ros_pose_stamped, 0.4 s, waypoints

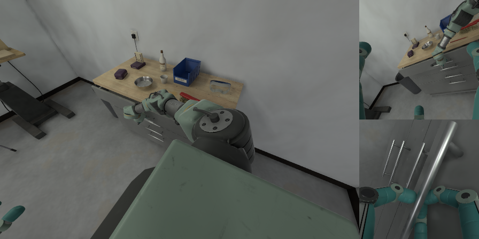R 604 -492 20, 23 -49 -84, -13 -87 47, 5, tips 0 -13 131, 7 7 134, -6 7 133. L 410 87 471, 33 -94 -7, -94 -33 -7, 142, tips 0 82 147, 71 -41 147, -71 -41 147. Camera 63 -73 747, 30 -57 -77, -88 -47 0
right_pose: {position: {x: 0.6036, y: -0.4923, z: 0.0199}, orientation: {x: 0.959, y: -0.035, z: 0.127, w: 0.250}}
right_gripper: {position: 0.0054}
right_thumb: {thumb_x: 0.0000, thumb_y: -0.0127, thumb_z: 0.1311}
right_index: {index_x: 0.0070, index_y: 0.0074, index_z: 0.1337}
right_middle: {middle_x: -0.0061, middle_y: 0.0069, middle_z: 0.1332}
left_pose: {position: {x: 0.4105, y: 0.0868, z: 0.4710}, orientation: {x: 0.583, y: -0.443, z: 0.568, w: 0.375}}
left_gripper: {position: 0.1421}
left_thumb: {thumb_x: 0.0000, thumb_y: 0.0820, thumb_z: 0.1466}
left_index: {index_x: 0.0711, index_y: -0.0410, index_z: 0.1465}
left_middle: {middle_x: -0.0711, middle_y: -0.0411, middle_z: 0.1465}

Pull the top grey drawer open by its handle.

right_pose: {position: {x: 0.6056, y: -0.3812, z: 0.0214}, orientation: {x: 0.960, y: -0.033, z: 0.127, w: 0.248}}
right_gripper: {position: 0.0000}
right_thumb: {thumb_x: 0.0000, thumb_y: -0.0128, thumb_z: 0.1323}
right_index: {index_x: 0.0039, index_y: 0.0023, index_z: 0.1307}
right_middle: {middle_x: -0.0044, middle_y: 0.0026, middle_z: 0.1315}
left_pose: {position: {x: 0.4101, y: 0.0905, z: 0.4708}, orientation: {x: 0.583, y: -0.442, z: 0.569, w: 0.376}}
